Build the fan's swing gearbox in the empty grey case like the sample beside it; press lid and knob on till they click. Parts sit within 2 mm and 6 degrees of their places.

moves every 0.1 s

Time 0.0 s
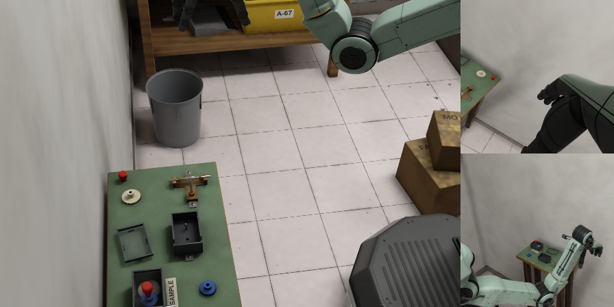C543 R492664526500600500401500489115t519487648i527625649m505626650r484626645e570676520

hold
Rm500498500
Ri497500500m500477498r500488501
Ri495500500m501448482r500451492
Ri493500499m502437455r502430465
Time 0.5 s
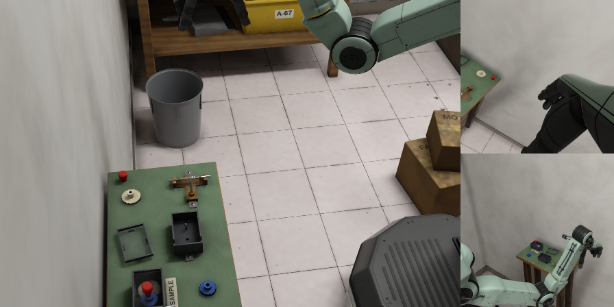C543 R492664526500600500401500489105t519487648i524625649m505597645r484605646e570676520

Rm502455450r503442438
Rm502481466r503474446
Rm501496487
Rm500499493r500500492
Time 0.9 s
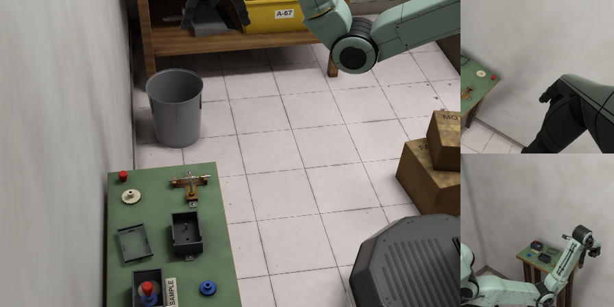C543 R492664526500600500401500489081t520487647i520621650m508553595r486548582e570676520

Rm500500494
B505500503
B516500512
B530501522
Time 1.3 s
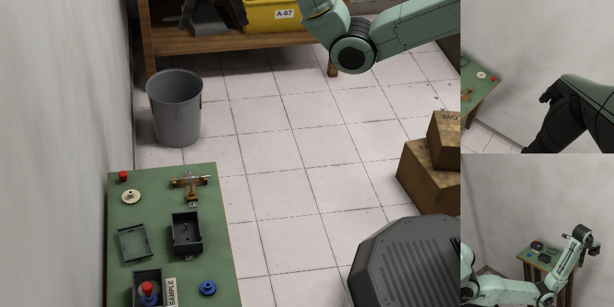C543 R490663523499600500401499488081t520487647i520621650m508553590r486548580e567676518

R496503498 B538501528
R496503497 B538501526
B529501520
R504497502 B514500511
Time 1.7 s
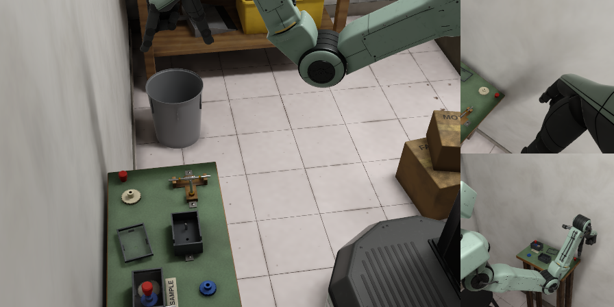C543 R471665506501600500402501480081t520487647i520621650m508553590r486548580e551676507

hold
hold
hold
hold
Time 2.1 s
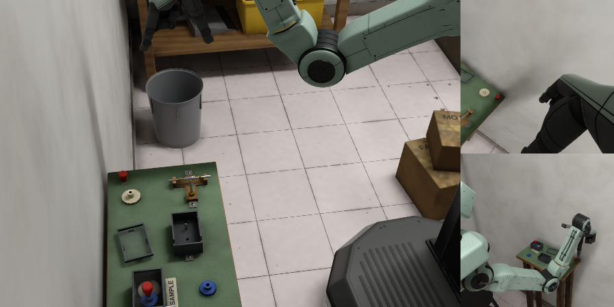C543 R473664506500600500402500480081t520487647i520621650m508553590r486548580e550676507

R498501499
hold
hold
hold
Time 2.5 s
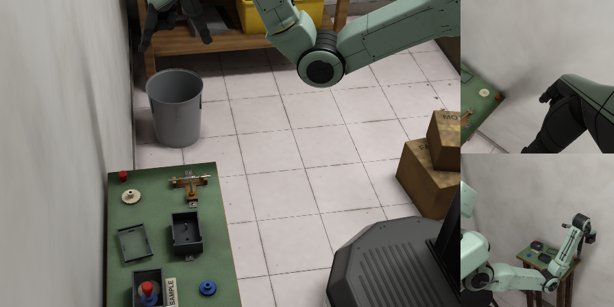C543 R472664506500600500402500480081t520487647i520621650m508553590r486548580e550676507

hold
R499502497t500501500i499500500
R500503493t500504501i500496500
R500505488t500507501i500493500
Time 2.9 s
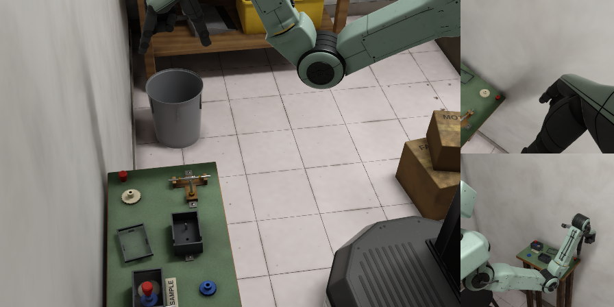C543 R472665505500600500402500480078t520489648i519619650m508553590r486548580e551676506

R499507483t500509501i500491500
R498510477t500511500i500491500
R498512474t500511500i500490500
R498513472t500511500i500490500
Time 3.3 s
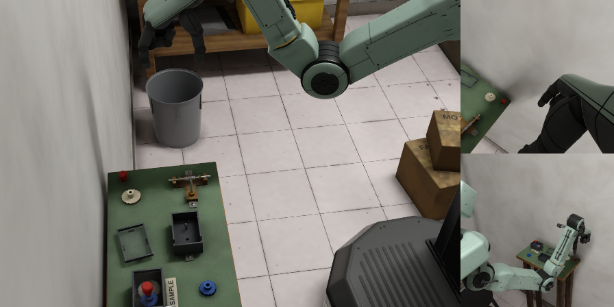C543 R471669495500600500402500480058t520502649i519606650m508553590r486548580e552679500

R497514470t500510500i500490500
R497516469t500511500i500490500
R497516469t500511500i500489500
R498516470t500510500i500489500
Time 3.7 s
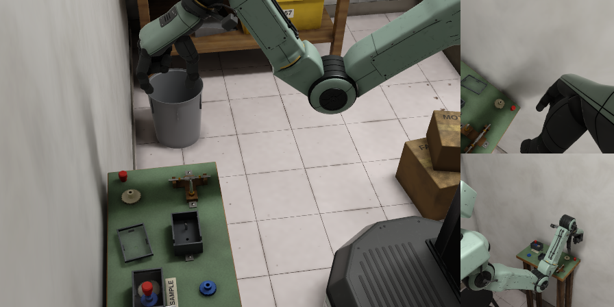C543 R470675484500600500402500480041t520513649i519595650m508553590r486548580e555683492

R498516472t500510500i501489500
R498516474t500510500i501489500
R498516476t499510500i500494500
R499514481t500510500i500494500
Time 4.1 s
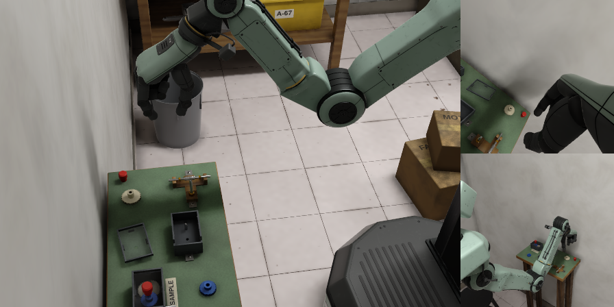C543 R469683470500600500402500480020t519528649i520581650m508553589r486548580e558686486

R499511487t501504499i501493499r500500499
R499509492t502519494i504477493m500500497r500500497
R500508496t500501500i499500500m500500501r500501500
R500505498t500503500i500499500m500500501r500501500
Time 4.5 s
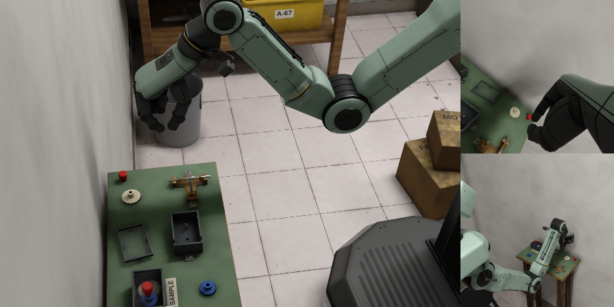C543 R469687466500600500402500480000t521541646i523565647m508553588r486548578e560688484

Rt501513496i502490496m500500498r500500498
Rt499497501i499506501m500499500r500500501
Rm500500501
R500500500500501500500r500500502
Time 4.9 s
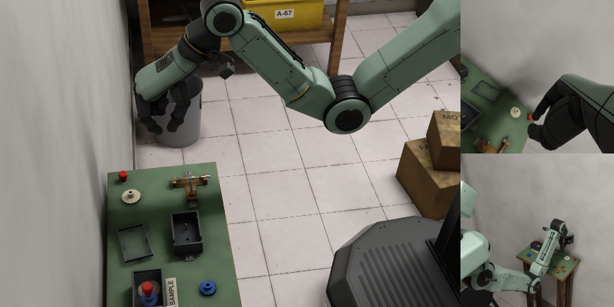C543 R469688466500600500402500480004t519539648i521573649m508552589r486549580e560688484

R496505498500505500500t500496501
R490511495500511500500
R482519492500521500500
R476526490500528500500
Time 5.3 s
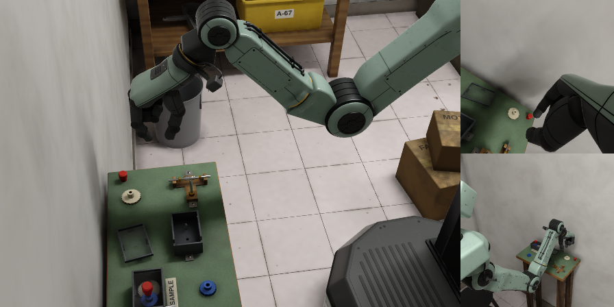C543 R464692464501600500400501497011t519535648i521577650m508553590r486549580e560688480

R473531488501531501500
R473532488501533501500
R477530489501531501500
R480528491501527501500
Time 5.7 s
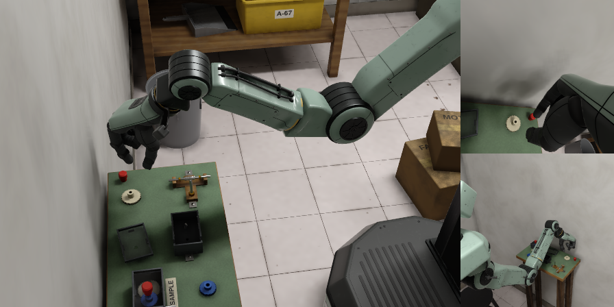C543 R453706459501600500410501543011t519535648i521577650m508553590r486549580e557683471

R484525494500523501500
R490519496500518501500
R496512498501511501500
R499505499
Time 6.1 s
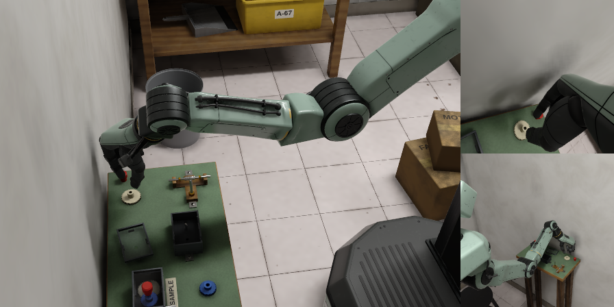C543 R448714457501600500425500566011t519535648i521577650m508553590r486549580e553677466

R500501500500501501500
hold
hold
R500507501
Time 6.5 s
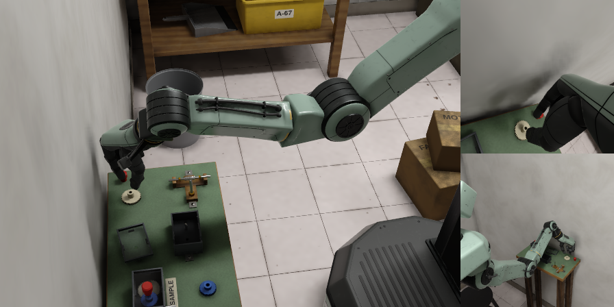C543 R448715457500600500425500566011t519535648i521577650m508553590r486549580e554677466

R500514501
R500518501
R500519501
R500516500
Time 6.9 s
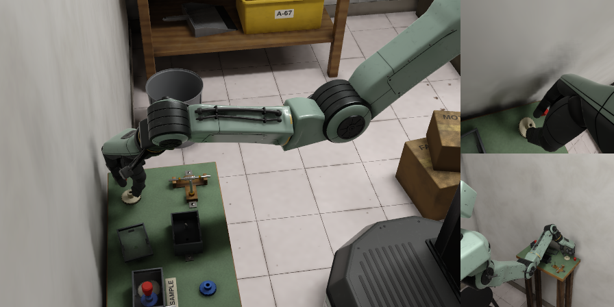C543 R448722458500600500425500566011t519535648i521577650m508553590r486549580e555679467

R500511500
hold
hold
hold
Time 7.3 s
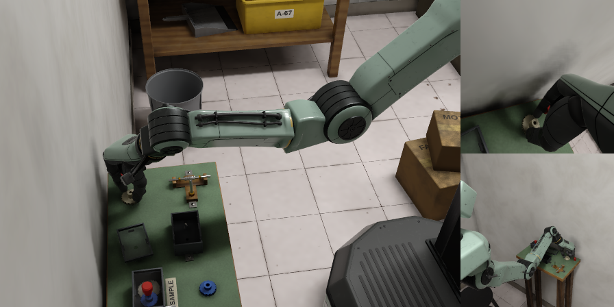C543 R448725457500600500425500566011t519535648i521577650m508553590r486549580e555679467

Rt500503500i500498500
Rt500505500i500496500
hold
R501500500t500504500i500496500
Rt500504500i500496500
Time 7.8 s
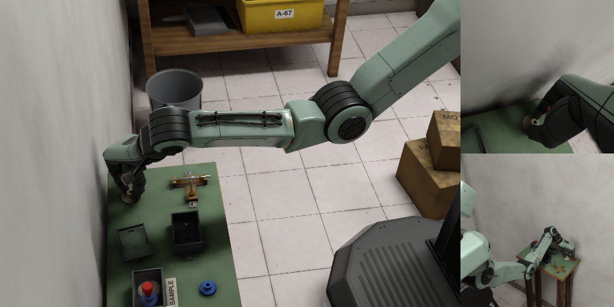C543 R448725458500600500425500566004t520540649i521573650m508553590r486549580e555679467

Rt500504500i501496500
Rt500501500i500499500
Rt501504498i501496498m500500497r500500498
R500498499m500499496r500500496
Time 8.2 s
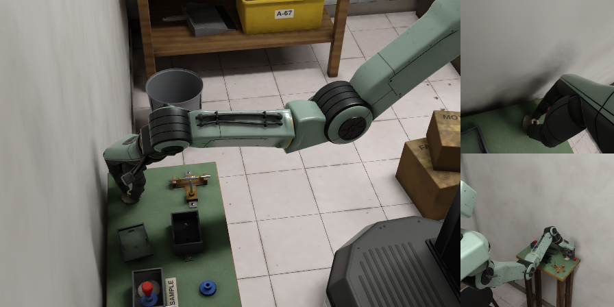C543 R448725457500600500425500566001t520541648i522571650m508553588r486549579e555679467

R502493499t501506499i501494499
R507487495m500500496r500500496
R516485488t500505499m500500496r500500497
R525483480m500500496r500500497
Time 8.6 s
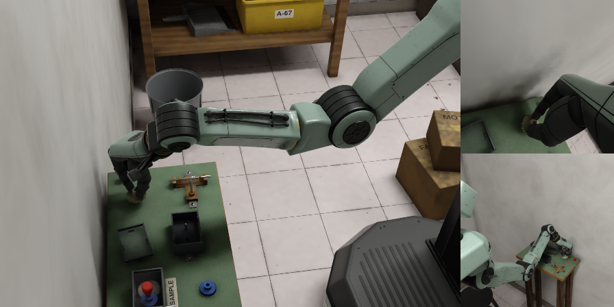C543 R453719454499600500425500566000t519542649i522570651m508552583r487549574e557681466

R533482474m500500497r500501497
R538483471
R541485470
R539491471
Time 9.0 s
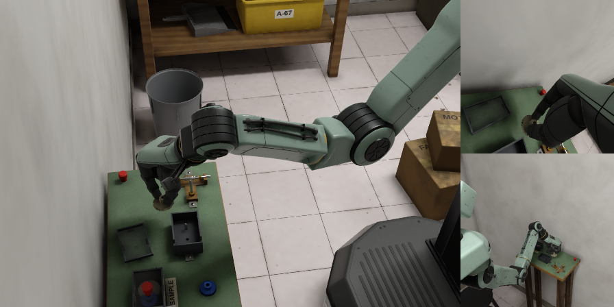C543 R470712441499600500425499566001t519542649i522570650m508552581r486550571e566688460

R534498474
R524505481
R514510489
R506510495
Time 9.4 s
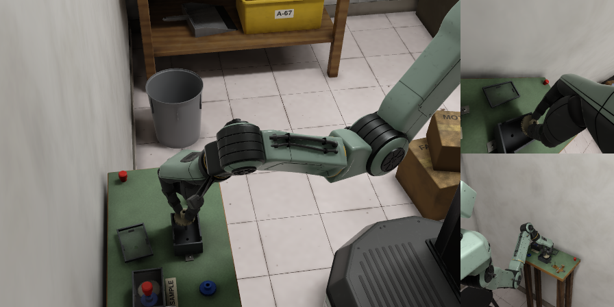C543 R479715434499600500425499566001t519542649i522570650m508552581r486550571e573692457

hold
R500501500
Rt502505499m500501499
hold
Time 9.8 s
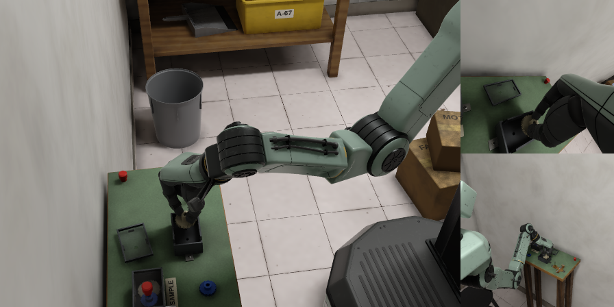C543 R479715434500600500425500566001t520541649i522570650m508553580r486550571e573692457

hold
R500502501
R500505501
R500507500
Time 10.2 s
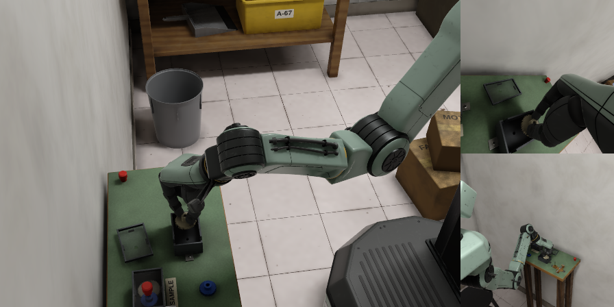C543 R479717435500600500425500566001t520541649i522570650m508553580r486550571e573692458

R499509500
R500511500
R500510500
R500509500
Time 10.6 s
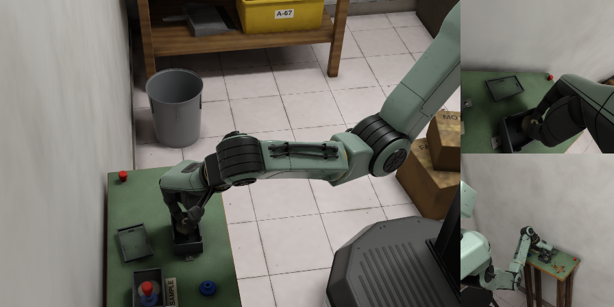C543 R479721434500600500425500566001t520541649i522570650m508553580r486550571e574693458

R500506500
R500503500
hold
hold
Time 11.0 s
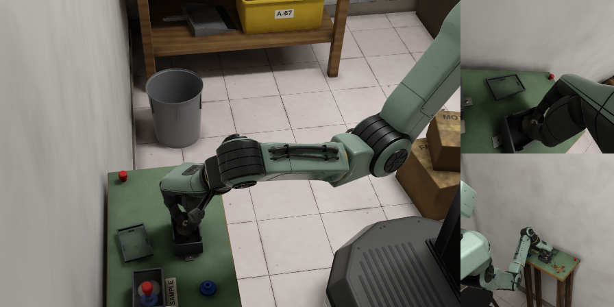C543 R479722434500600500425500566001t520541649i522570650m508553580r486550571e575694458

Rt500503499i500498499
Rt499500500i500499500
Rt500499500i500501500
Ri500501500
Rt501499500i500501500
Ri500502500
Rt501499500
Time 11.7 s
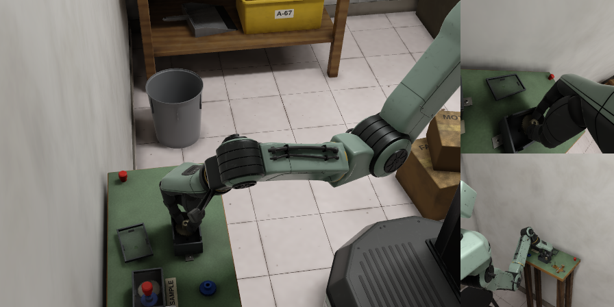C543 R479722434500600500425500566004t520539649i522571650m508553580r486550571e575694458

Rt500499500i500502500
hold
Rt500501500
R500496500t500501500i499502500
R500489500
R501483503m500500501r500500501
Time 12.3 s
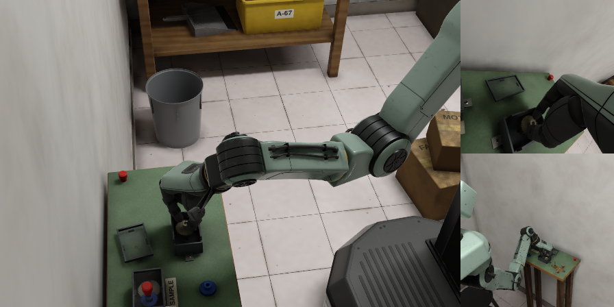C543 R479721434500600500425500566005t520539649i521573650m508553580r486550571e574693458

R501480509501499500500t499500500m500500503r500499504
R502479519501497501500i500499500m500501504r500499506
R503479531502496502500i500499500m500501504r500499506
R504482538502496502500m500500503
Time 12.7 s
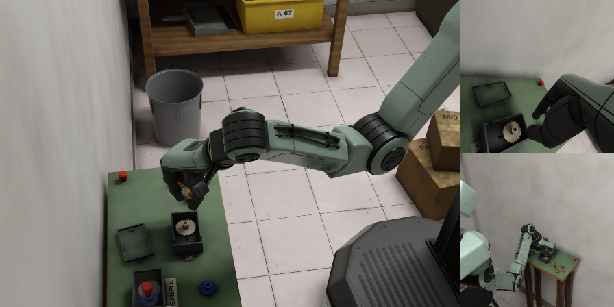C543 R480712440498600501423498564005t520539649i521573650m508554583r487549576e575695461

R503486538502497502500m500500503r500500502
R502493531502497502500
R501499520m500500502r500500501
R502501511501499501500
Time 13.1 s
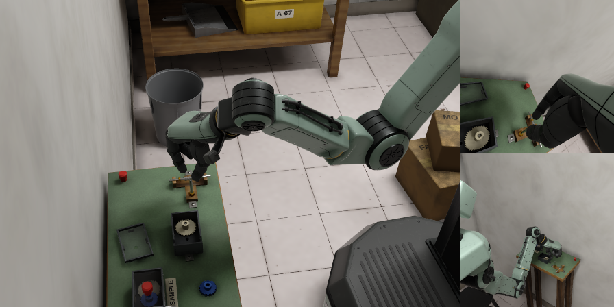C543 R481707456495600503420494560005t520539649i521573650m508554587r487548579e577699468

Rm500499502
R500500501
hold
Rm500499501
R500504500
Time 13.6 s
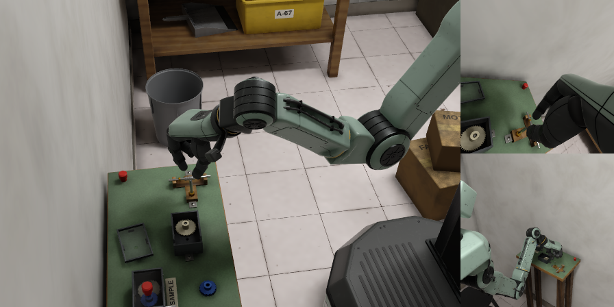C543 R481707457494600504420493560005t520539649i521573650m508553589r487548580e578699468

R500510500
R500516500
R500519500
R499518500
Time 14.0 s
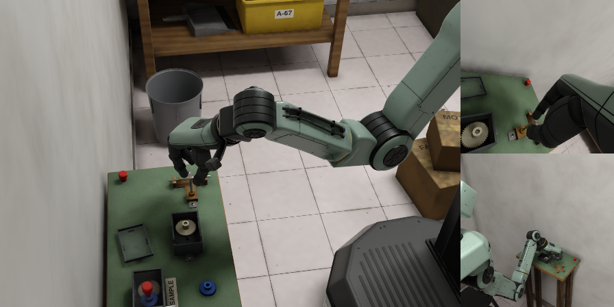C543 R481714457494600504420493560004t520539649i521573650m508552590r487548580e580701469

R500513500
R500508500
R500503500
hold
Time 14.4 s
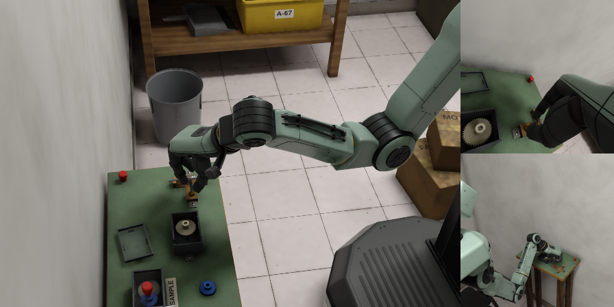C543 R481718457494600504420493560004t520539649i521573650m508552590r487548580e581702470

hold
Rt500505500i500497500
Rt500506500i501495500
R501499500t500506500i501495500
Rt500506499i501495500
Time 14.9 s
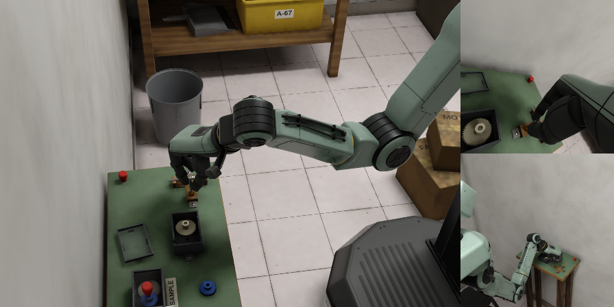C543 R481718457494600504420493560000t520544649i522569650m508552590r487548580e581702470

Rt500506499i500495500
Rt500502499i500498499
Rt501505498i501495497m500500497r500500497
Ri501495498m500499496r500500496
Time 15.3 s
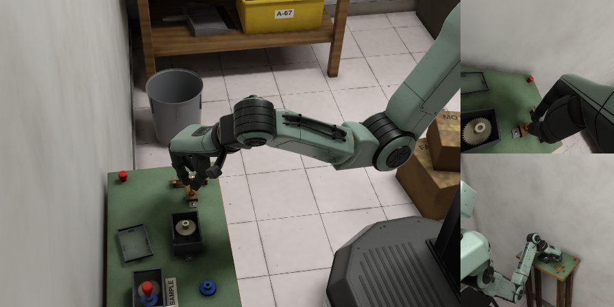C543 R481717457494600504420493560000t519546649i522567650m508552589r487548579e581702470

R500496500t501506499i501494499m500500496
R500487500m500500496r500500497
R499480492i501494498m500500496r500500497
R499476478
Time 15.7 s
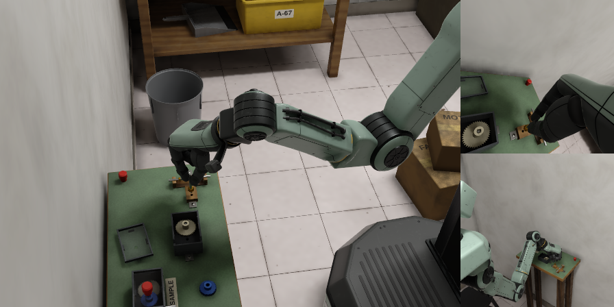C543 R481713456494600504420493560000t520546649i522567651m508552583r487548574e579700469

R499477462500500499500m500501497r500501497
R499483448
R498494447
R499509456
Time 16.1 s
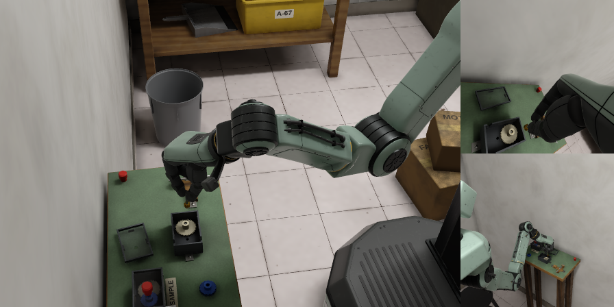C543 R480706436495600504420493560000t520546649i522567650m508553580r487549571e574693457

R499519471
R500521486
R500516495
hold
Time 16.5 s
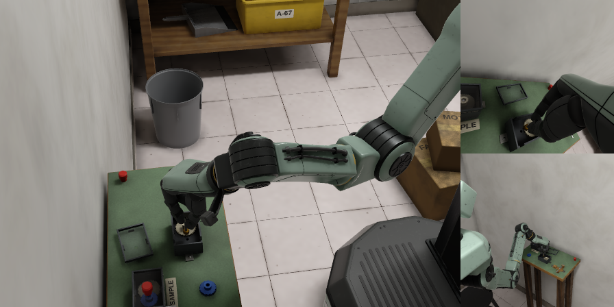C543 R480714428495600504420493560000t520546649i522567650m508553580r487549571e576693454

R500501500
hold
hold
R500501500
R500503500
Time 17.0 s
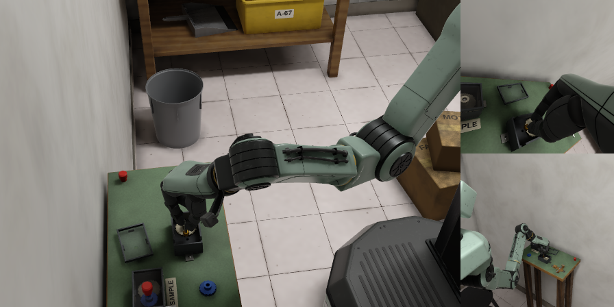C543 R480714428495600504420494560000t520546649i522567650m508553580r487549571e576693454

R500504500499500499500
R500505500
R500506500500500500500
R501506500
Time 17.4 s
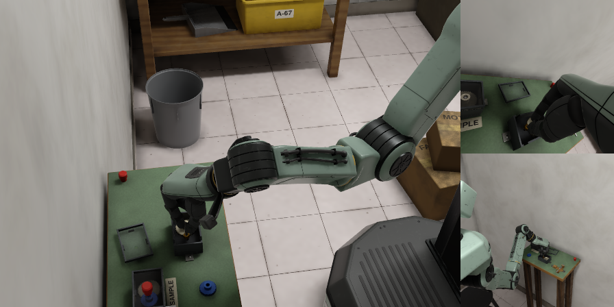C543 R480716428495600503420494560000t520546649i522567650m508553580r487549571e576693455

hold
hold
hold
R500500500
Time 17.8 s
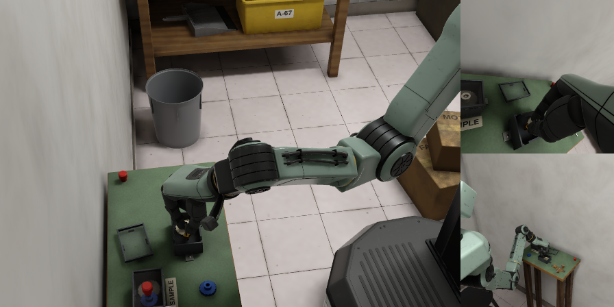C543 R480717428495600503420494560000t519546649i522566650m508553580r487549571e576693455

R500497500
R500494500
R500493501
R500495501
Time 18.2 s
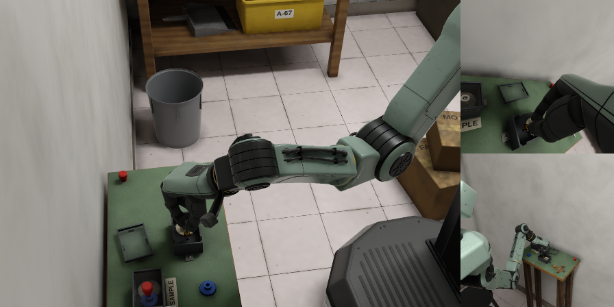C543 R480714428495600503420494560000t519546649i522566650m508553580r487549571e576693455

hold
hold
hold
R500501500498500500500
R500502500497500501500
